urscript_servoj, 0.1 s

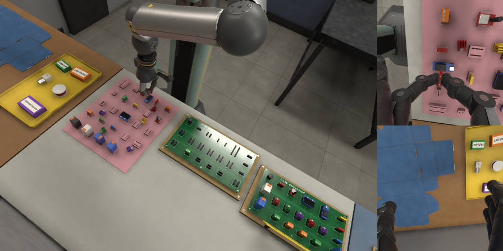R joints -33 137 23 90 -69 38 30, 536 -449 334, 0 0 -100, 0 100 0, 126, tips 0 -75 145, 23 74 147, 0 74 147, -23 74 147. L joints 90 29 -113 123 -70 -7 5, 358 109 71, -9 -1 -100, 100 5 -9, 0, tips 0 9 144, 23 -85 143, 0 -6 145, -23 -87 142. Torso joints 777. Base. Camera 795 484 728, -51 -21 -84, -56 82 13
servoj([-0.5809, 2.3902, 0.3969, 1.5703, -1.2000, 0.6569, 0.5321]) # right
rq_move(0) # right
set_thumb([0.000, -0.075, 0.145]) # right
set_index([0.023, 0.074, 0.147]) # right
set_middle([0.000, 0.074, 0.147]) # right
set_ring([-0.023, 0.074, 0.147]) # right
servoj([1.5775, 0.5030, -1.9665, 2.1466, -1.2204, -0.1216, 0.0832]) # left
rq_move(255) # left
set_thumb([0.000, 0.009, 0.144]) # left
set_index([0.023, -0.085, 0.143]) # left
set_middle([0.000, -0.006, 0.145]) # left
set_ring([-0.023, -0.087, 0.142]) # left
set_torso([0.777])
set_base([0.000, 0.000, 0.0000])

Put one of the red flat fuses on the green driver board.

servoj([-0.5803, 2.3896, 0.3960, 1.5701, -1.2000, 0.6571, 0.5307]) # right
servoj([1.5959, 0.6846, -2.0006, 2.2042, -1.2197, -0.1377, -0.0461]) # left
set_thumb([0.000, -0.011, 0.133]) # left
set_index([0.023, -0.089, 0.139]) # left
set_middle([0.000, 0.021, 0.128]) # left
set_ring([-0.023, -0.090, 0.139]) # left
set_base([0.000, 0.000, -0.0005])
